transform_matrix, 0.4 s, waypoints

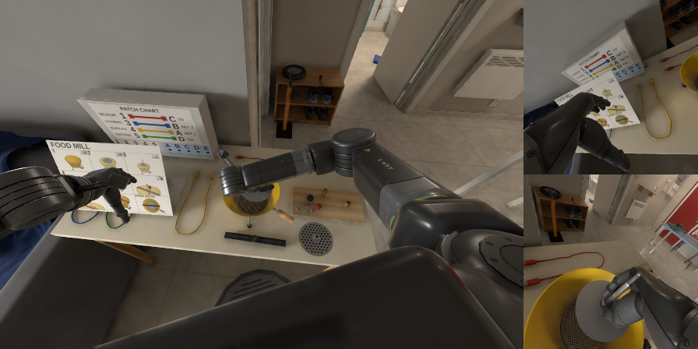R 427 -104 872, 21 6 -97, 28 -96 0, 15, tips 16 30 124, 25 59 126, 7 61 125, -10 42 58, -22 41 52. L 386 255 1028, 0 0 -100, -100 0 0, 96, tips 15 12 123, 21 -106 124, 4 -106 125, -13 -107 122, -28 -104 102. Base. Head -16 54. Camera 62 -18 1467, 56 -16 -81, -27 -96 0
right matrix: 0.934 0.285 0.214 0.427 0.278 -0.959 0.064 -0.104 0.223 0.000 -0.975 0.872; gripper: 0.015; thumb: 0.016 0.030 0.124; index: 0.025 0.059 0.126; middle: 0.007 0.061 0.125; ring: -0.010 0.042 0.058; little: -0.022 0.041 0.052
left matrix: 0.003 -1.000 0.000 0.386 -1.000 -0.003 -0.002 0.255 0.002 0.000 -1.000 1.028; gripper: 0.096; thumb: 0.015 0.012 0.123; index: 0.021 -0.106 0.124; middle: 0.004 -0.106 0.125; ring: -0.013 -0.107 0.122; little: -0.028 -0.104 0.102
base: 0.000 0.000 0.000
head: -0.273 0.947

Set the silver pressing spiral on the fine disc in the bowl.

right matrix: 0.959 0.168 0.229 0.434 0.162 -0.986 0.043 -0.082 0.233 -0.004 -0.973 0.820; gripper: 0.000; thumb: 0.017 0.039 0.122; index: 0.023 0.055 0.125; middle: 0.006 0.057 0.123; ring: -0.011 0.043 0.057
left matrix: 0.002 -1.000 0.001 0.386 -1.000 -0.002 -0.003 0.254 0.003 -0.001 -1.000 1.028
head: -0.273 0.946
